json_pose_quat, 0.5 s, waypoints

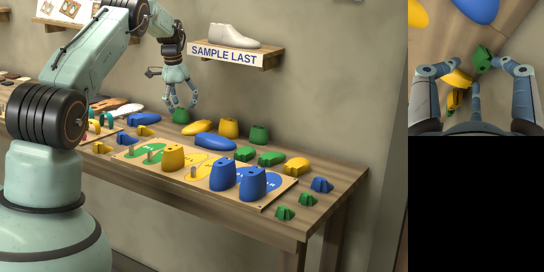R 650 208 73, 18 -5 -98, 98 -4 18, 64, tips 0 -40 147, 35 20 147, -35 20 147. Base. Camera -596 -747 552, 77 53 -35, 57 -82 3
{"arm": {"position": [0.650, 0.208, 0.073], "rotation": [0.080, 0.719, 0.689, 0.048], "gripper": 0.064, "thumb": [0.000, -0.040, 0.147], "index": [0.035, 0.020, 0.147], "middle": [-0.035, 0.020, 0.147]}, "base": [0.000, 0.000, 0.000]}

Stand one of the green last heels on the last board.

{"arm": {"position": [0.675, 0.218, 0.072], "rotation": [0.078, 0.715, 0.691, 0.069], "gripper": 0.065, "thumb": [0.000, -0.041, 0.147]}}
